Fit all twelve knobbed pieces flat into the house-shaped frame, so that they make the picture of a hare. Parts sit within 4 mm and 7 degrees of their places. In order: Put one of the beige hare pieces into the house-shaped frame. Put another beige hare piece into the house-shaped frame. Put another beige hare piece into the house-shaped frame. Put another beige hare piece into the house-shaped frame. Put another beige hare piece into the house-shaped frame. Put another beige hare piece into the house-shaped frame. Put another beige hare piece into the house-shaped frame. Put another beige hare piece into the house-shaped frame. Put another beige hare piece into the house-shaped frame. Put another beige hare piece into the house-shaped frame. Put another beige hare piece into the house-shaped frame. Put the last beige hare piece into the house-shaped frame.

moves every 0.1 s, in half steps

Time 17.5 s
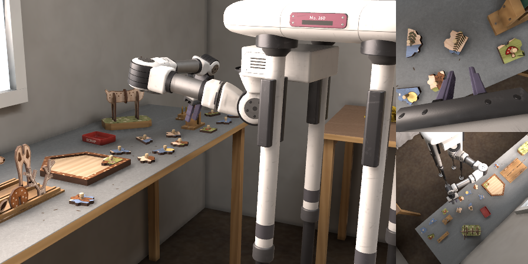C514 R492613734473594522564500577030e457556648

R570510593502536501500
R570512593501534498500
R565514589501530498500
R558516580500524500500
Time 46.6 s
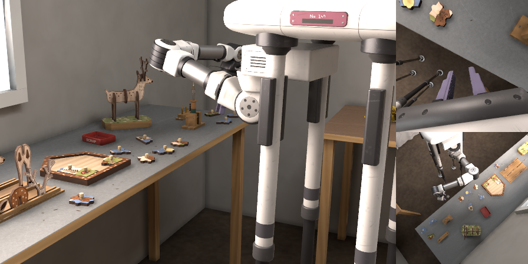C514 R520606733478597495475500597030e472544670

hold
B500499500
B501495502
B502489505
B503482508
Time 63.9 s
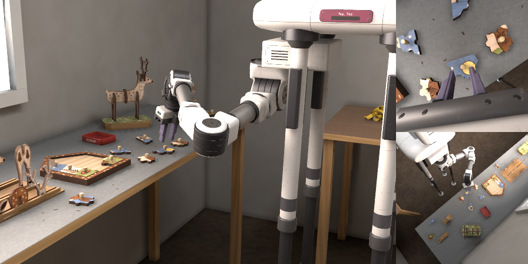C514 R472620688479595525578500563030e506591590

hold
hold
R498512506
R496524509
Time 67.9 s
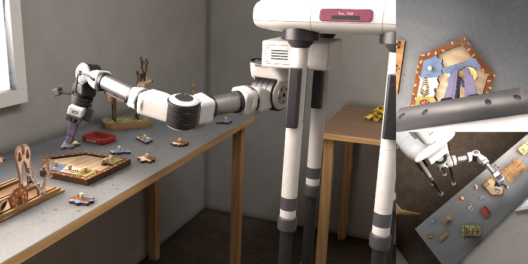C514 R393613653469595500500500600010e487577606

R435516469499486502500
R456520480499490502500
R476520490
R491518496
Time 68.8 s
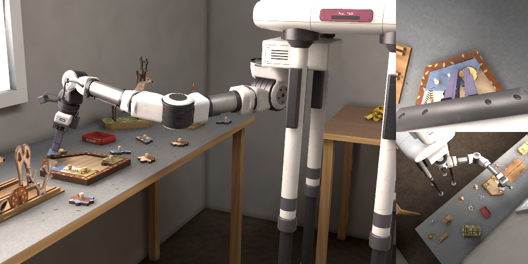C514 R385618649468595497494500600010e483577611

R500506500
R500510500
R502512501e503516499
R502512501
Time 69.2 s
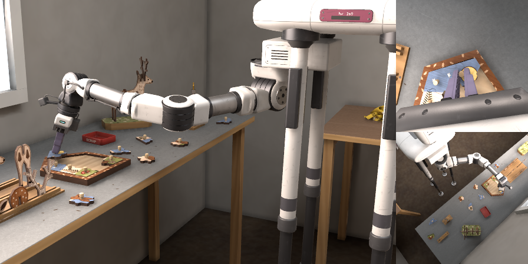C514 R385620649468595498494500600010e483579611

R500512500500502500500
R498510499
R500512500
R500512500
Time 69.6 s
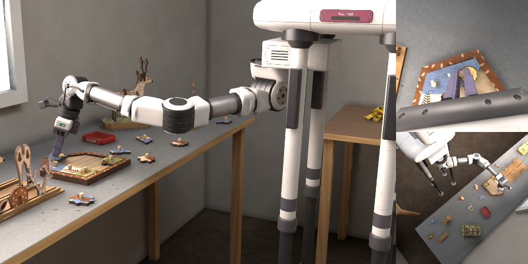C514 R385622649468595498494500600010e483580611

R500512500
R500512500
R500510500500498500500
R499506497
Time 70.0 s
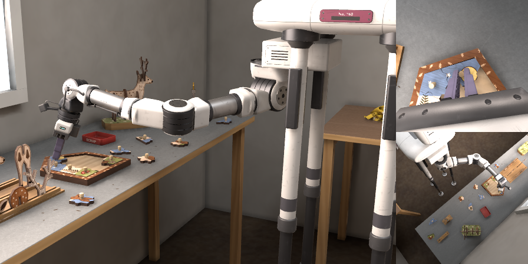C514 R385624649468595498494501600010e483582611

R498504499500498500500
R498504499
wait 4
R499502497
hold
hold
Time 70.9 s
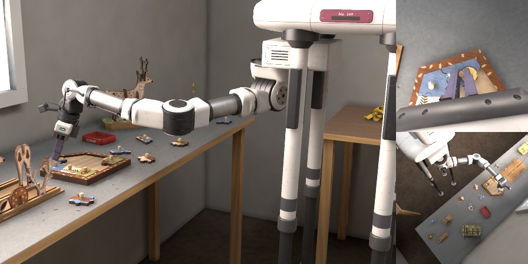C514 R384625648468595498493500600010e483582611

R498502499500500500520
hold
hold
hold
R500502500
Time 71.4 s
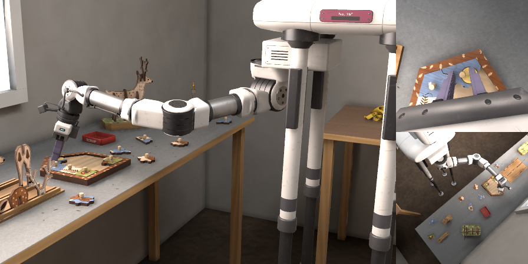C514 R384625648468595497493500600030e483582611

hold
R500496500
R500484500
R505470504
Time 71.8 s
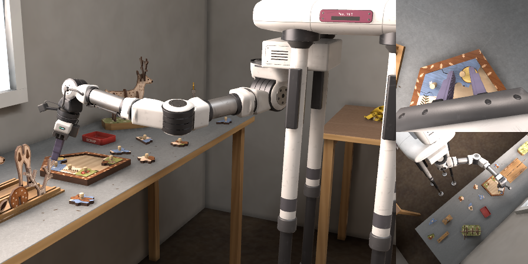C514 R384623648468595498493500600030e483582611

R524458516500502500500
R546456531500504500500
R568458549500506500500
R582464559500506500500
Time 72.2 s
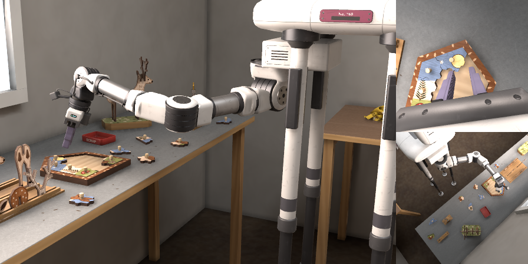C514 R392616654468595498495500600030e485578608

R590468565500508500500
R592472565500508500500
R594474566501508498500
R593476568501510498500
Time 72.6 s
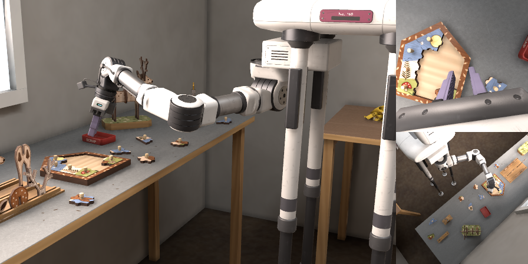C514 R411609667467594500501501600030e489577603

R593480570501510498500
R592482572501510498500
R591484574501512498500e488502514
R588486575500512500500e483500521
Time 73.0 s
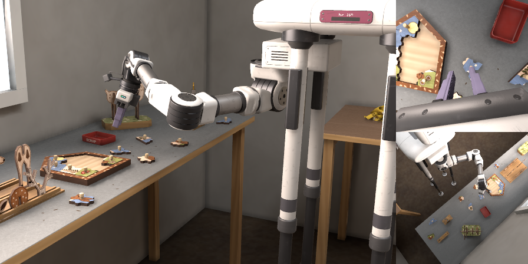C514 R429606682467594502508501600030e488576604

R588488577500512500500e481482520
R587486578502512501500
R589492579501514498500e477458530
R584494580501514498500e473460541
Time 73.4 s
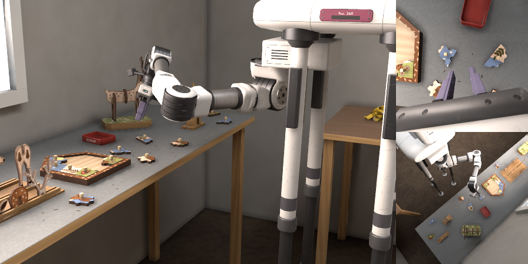C514 R449603699467594506518501598030e484571609

R584496580501514498500e468470552
R586498580501512498500e463486559
R584496581500512500500e461484570
R583498583500514500500
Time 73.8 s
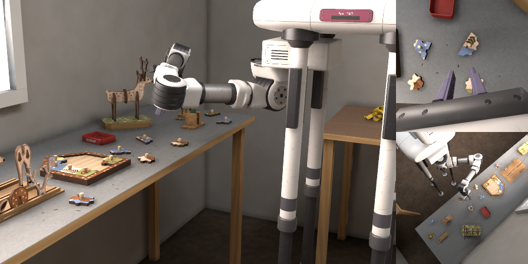C514 R466603716467594508527501596030e477565621

R582502585500514500500
R580502584502514501500
R580504584502512501500
R579506586501512498500
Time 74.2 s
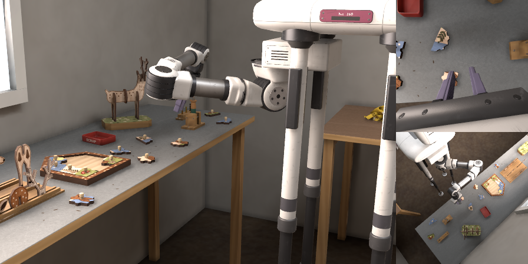C514 R480603731468594511535500594030e470561640

R578508585501514498500
R577508587500514500500
R577510587500512500500e495494619
R574512588500512500500e503500620
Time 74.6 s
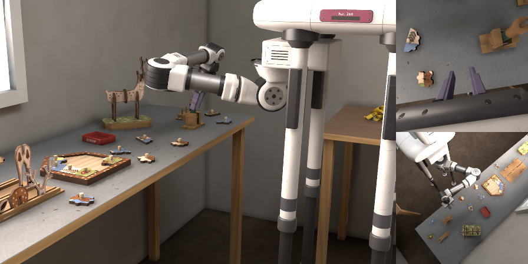C514 R498605751469594514544501590030e468558664

R572516589503512499500
R571518591502512501500
R571518591502510501500
R569520591500510500500
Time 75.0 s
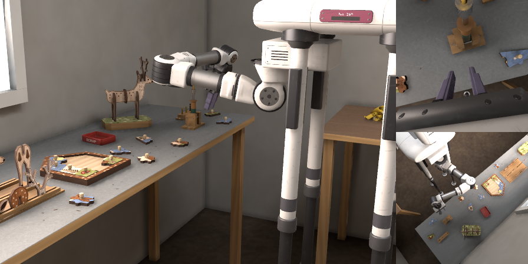C514 R512608769470594517550500586030e471558688

R565524591500510500500
R564526593500510500500
R564528593502508501500
R563526590503508499500
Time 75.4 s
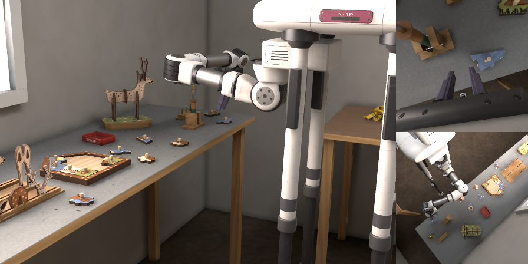C514 R523613786471594518555501583030e480560709

R556526581503506499500
R542526567502506501500
R524526547
R510524528
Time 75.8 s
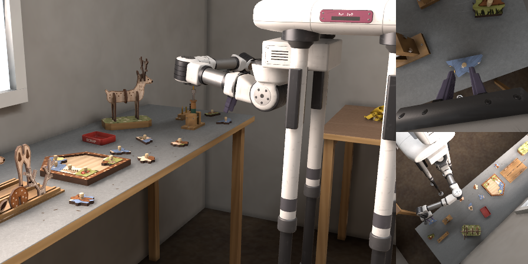C514 R533619801471594520558501581030e489562722

R503516514
R498510504
hold
hold
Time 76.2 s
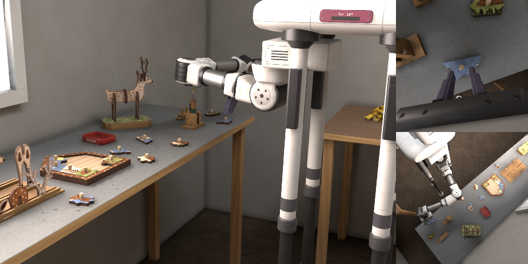C514 R533621802472594520558500581030e490564723

hold
hold
hold
R500498500
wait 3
R494510504
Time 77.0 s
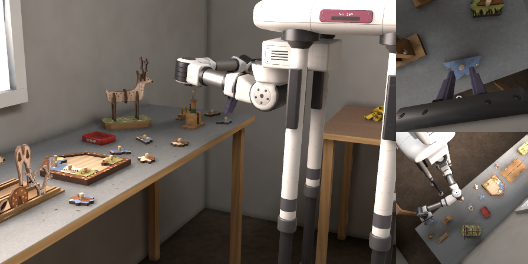C514 R533621802472594520558500581030e490564723

R491522507
R488530508
R491528507
R494522504
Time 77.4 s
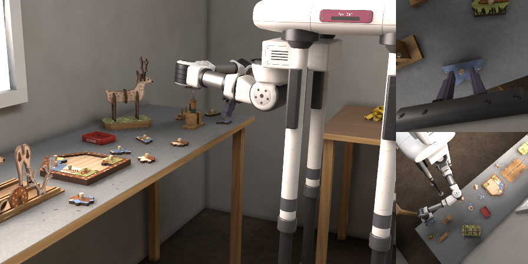C514 R531626803472594520558500581030e490566723

R497516503
R497508501
R499504502
hold
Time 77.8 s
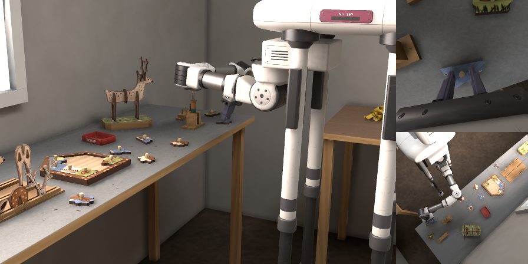C514 R530628804472594520558500581030e489567723

hold
R500500500
hold
R500500500500500500470
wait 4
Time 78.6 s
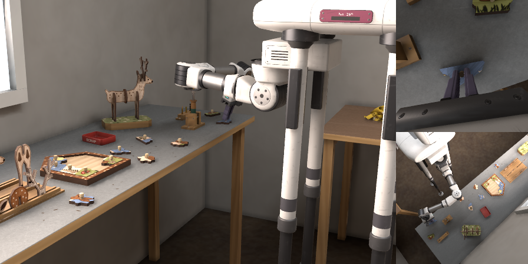C514 R530628804472594520558500581010e490567723

hold
R500498500
R500486500
R499472497
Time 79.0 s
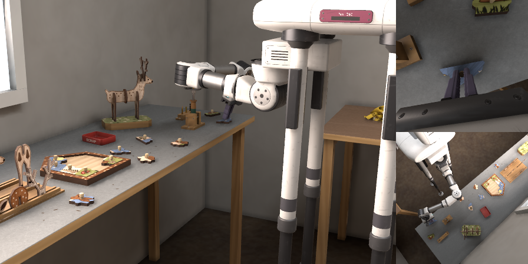C514 R530626804472594520558500581010e490567723

R494454483500502500500e489482485
R488444465e479478472
R479438440500504500500
R470442419500504500500
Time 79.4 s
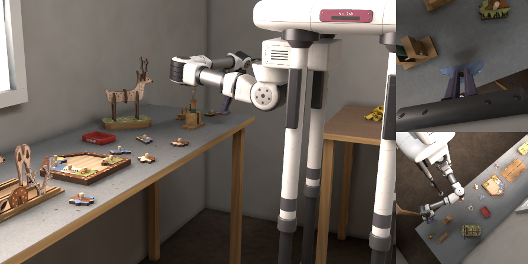C514 R527615795472594521560500580010e485562717

R458454407498506499500
R448466405498506499500
R439476406498506499500
R434482408498506499500
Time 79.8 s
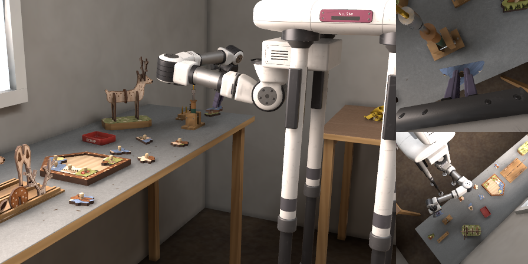C514 R517608776473594522563500577010e475558698

R428488411498506499500e459508382
R426492412500508500500e468514377
R423494413500508500500e476516372
R423494413500508500500e486518369
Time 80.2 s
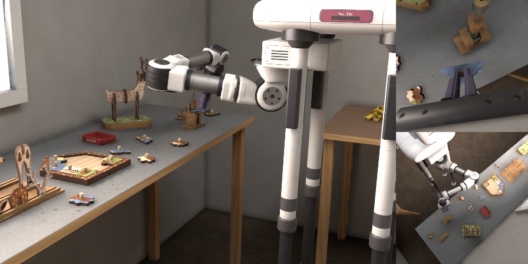C514 R502606758475594524568500574010e468560672

R424496415500508500500
R422498416499508502500
R421498418499508502500
R422500416498510499500
